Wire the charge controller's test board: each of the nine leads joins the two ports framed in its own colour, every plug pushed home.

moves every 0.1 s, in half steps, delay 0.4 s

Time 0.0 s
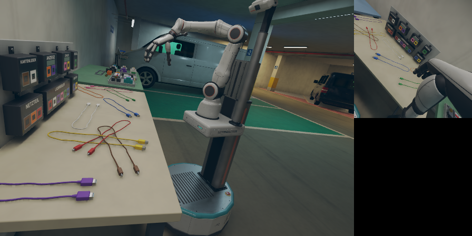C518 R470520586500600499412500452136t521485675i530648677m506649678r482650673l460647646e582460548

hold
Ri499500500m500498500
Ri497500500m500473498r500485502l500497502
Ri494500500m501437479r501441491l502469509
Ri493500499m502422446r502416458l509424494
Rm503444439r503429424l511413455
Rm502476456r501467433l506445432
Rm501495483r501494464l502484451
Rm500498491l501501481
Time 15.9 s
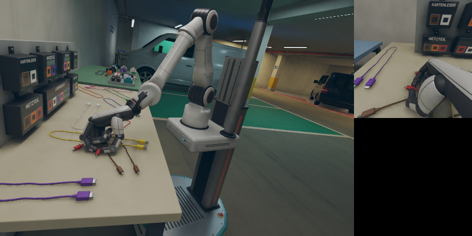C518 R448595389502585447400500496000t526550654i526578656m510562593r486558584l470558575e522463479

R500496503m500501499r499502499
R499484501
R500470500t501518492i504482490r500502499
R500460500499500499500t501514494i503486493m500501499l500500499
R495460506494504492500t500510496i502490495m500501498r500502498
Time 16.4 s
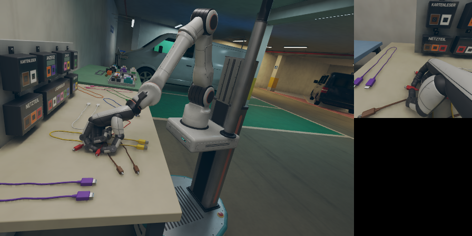C518 R448595389502585447400500496000t526550654i526578656m510563590r486559580l469560572e522463479

R485462513490508482500t500509496i502491495m500500499r500501499
R478470518487512476500t500510496i501490494
R472478521486514474500i502489494
R464484527488516469500
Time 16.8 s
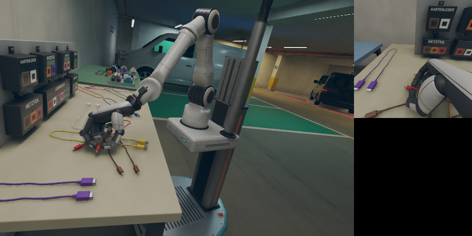C518 R448590389502585447400500497000t526550654i526578657m510564589r486561579l469560572e525462483

R456484533486520465500t501513495i502488493m500500501l501500501
R454486534490522464500t501515494i502486492
R456490533496522466500t502516492i503484490
R456492530503522470500t502518491i504482489
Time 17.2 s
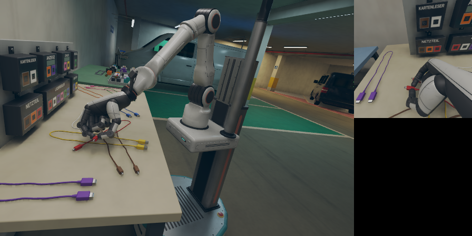C518 R444583392511578439402517505000t525550654i526578657m510564588r486562579l468560571e526461487

R458492527508520474500t502519490i503481488
R460494525512522478500t502519491
R460494525516524483500
R461492524521528487500
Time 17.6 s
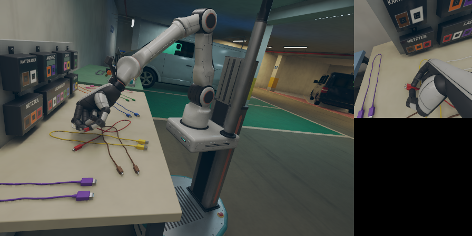C518 R434579398520568430413546519000t525551654i530578657m510564589r486562579l469560572e520462488

R460492522524530489500
R462494520525530494500
R462494517527532501500
R464492515527534506500
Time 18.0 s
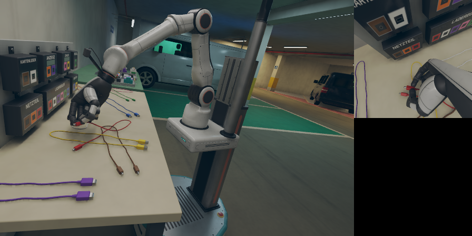C518 R425578404519571433427557539000t524551654i527578657m510564589r486562579l469560572e515464486

R466494512529536510500
R469496509527536515500
R469498507528534520500
R470500505526532525500
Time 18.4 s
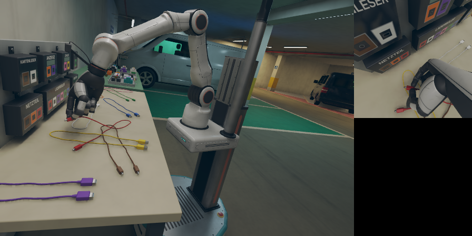C518 R415577410506583444443549566000t524551654i527578657m510564589r486562579l469560572e510467480

R472502501523530528500
R473506499519530532500
R474508498518528533500t504519491
R480508495514520529500
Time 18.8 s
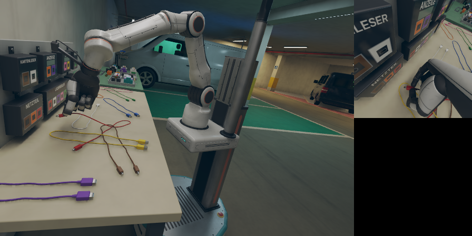C518 R406577414483592464460527587000t524551654i527578657m510564589r486562579l469560572e506471471

R486506492509512522500
R493504493506506514500
R497502497503504508500t504516492i502484490
Rt503511495i501488493m500501499l500500499
